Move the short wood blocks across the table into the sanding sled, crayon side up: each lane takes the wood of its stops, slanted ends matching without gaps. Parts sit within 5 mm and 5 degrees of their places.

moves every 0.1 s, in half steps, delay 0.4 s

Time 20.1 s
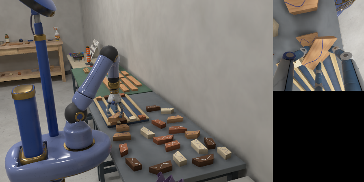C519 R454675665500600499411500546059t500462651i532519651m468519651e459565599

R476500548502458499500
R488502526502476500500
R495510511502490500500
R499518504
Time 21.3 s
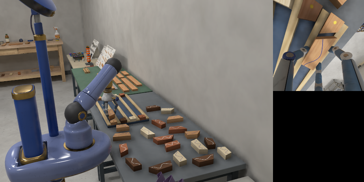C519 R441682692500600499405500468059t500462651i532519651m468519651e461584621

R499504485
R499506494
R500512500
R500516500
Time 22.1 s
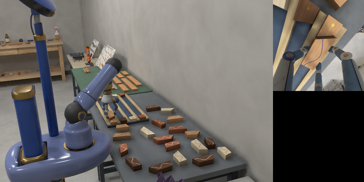C519 R441685689500600499406500467059t500462651i532519651m468519651e462584620

hold
hold
hold
R500500500t500502500i499499500m501498500
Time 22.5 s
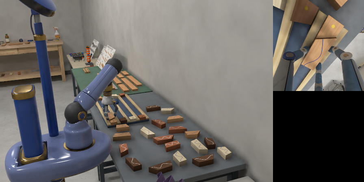C519 R441687688500600499406500467059t500462651i532519651m468519651e462585620

Rt500501500i501500500m501500500
Rt500499500m499501500
R500498500t500498500i502501500m498501500
R499492498t500497499i502501499m497501499
R497484497t500497499i503502499m497501499
R498476500t500498498i503501498m497501498
R500470498t500497497i504501497m496502497
R508468492500508502500t500495497i505502497m494503497
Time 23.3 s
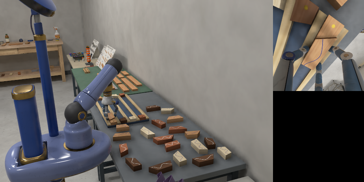C519 R441687688500600499406500467061t500461651i533520651m468520651e462585620

R519470480500520502500t500497498i503501498m496502498
R540478460498538500500t500499499m499500499
R557484442498556500500t500501500e515464448
R571490429500572500500i499500500e515460438
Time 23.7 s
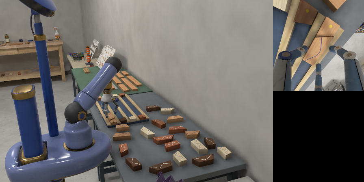C519 R441682688500600500405500468069t500457648i537521648m464521648e461582619

R579494418500580500500t500501500
R582496415498582500500
R585496414498586500500
R584498416498586500500
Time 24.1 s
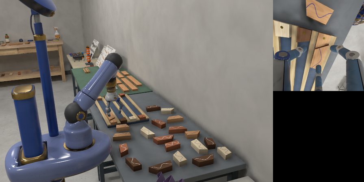C519 R451677678500600499400500501073t500455647i539522647m461522647e463576610

R585500414498584500500
R585500414499584498500
R585500414500584498500
R584500416500584500500
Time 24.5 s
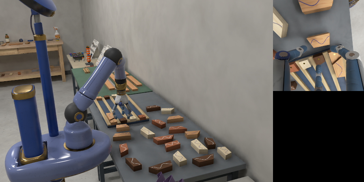C519 R468677660500600500419500559072t500456647i538523647m462522646e464566596

R584498416498584500500
R584500416498584500500
R584500417499582498500
R584502416499584498500
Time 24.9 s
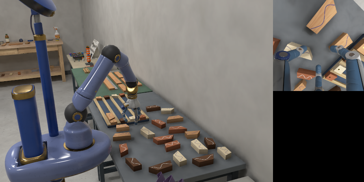C519 R484677644500600500463500593072t500456647i538522647m462522646e462561586

R582502415500584500500
R582504415500584500500
R585504414499584498500
R584504416499582498500
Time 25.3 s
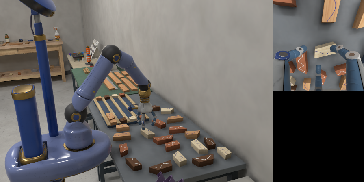C519 R505677624500600500533500595072t500456647i538522647m462522646e464560579

R584504416499584498500
R582506415499584498500
R582506415500582498500
R582506415500582498500e540538479
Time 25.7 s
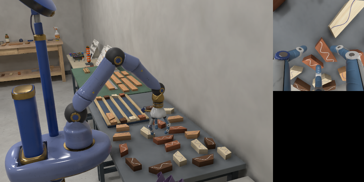C519 R521678608499600500578501563072t500456647i538522647m462522646e468563575

R584506416499584498500e542544479
R584504417499584498500
R584504416499584498500
R584504416499584498500
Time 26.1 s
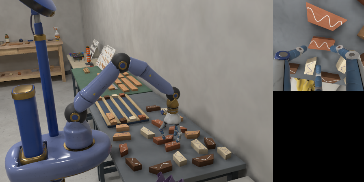C519 R541679587499600500600501497072t500456647i538522647m462522646e476569572

R582504417500584498500
R571504429500572498500
R560502440499558498500
R543500459499542498500
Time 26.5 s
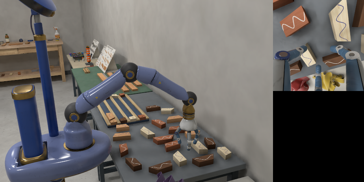C519 R560680569499600500579501438072t500456647i538522647m462522646e485580567

R527500476499526498500
R511500490
R503500497500502498500
hold
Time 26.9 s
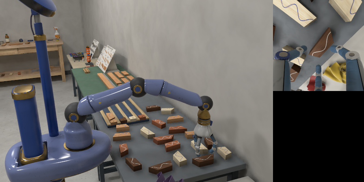C519 R574681554499600500539501408072t500456647i538522647m462522646e495597562

R500500500
R501504502
R501522502
R502542500500500498500
